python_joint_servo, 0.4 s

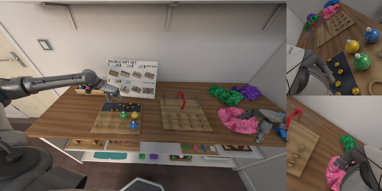R joints 52 108 -59 125 -106 45 -134, 477 -400 959, 0 0 -100, 100 0 0, 104, tips 9 -10 133, 25 112 135, 6 113 135, -11 113 131. L joints 47 84 -53 117 106 -49 -34, 547 331 885, 1 0 -100, -35 94 0, 12, tips 16 -30 122, 18 -71 123, 7 -47 80, -11 -43 71. Torso joints 667. Base. Head 14 42. Camera 135 20 1372, 72 18 -67, 24 -97 0
right.servo_j([0.900, 1.880, -1.025, 2.177, -1.846, 0.787, -2.344])
right.gripper.move(0.104)
right.move_thumb(0.009, -0.010, 0.133)
right.move_index(0.025, 0.112, 0.135)
right.move_middle(0.006, 0.113, 0.135)
right.move_ring(-0.011, 0.113, 0.131)
left.servo_j([0.815, 1.469, -0.928, 2.050, 1.852, -0.853, -0.596])
left.gripper.move(0.012)
left.move_thumb(0.016, -0.030, 0.122)
left.move_index(0.018, -0.071, 0.123)
left.move_middle(0.007, -0.047, 0.080)
left.move_ring(-0.011, -0.043, 0.071)
torso.move(0.667)
base.move(0.000, 0.000, 0.000)
head.move(0.244, 0.733)

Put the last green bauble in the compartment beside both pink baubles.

left.servo_j([0.831, 1.407, -0.931, 2.198, 1.829, -0.910, -0.639])
left.move_thumb(0.016, -0.031, 0.122)
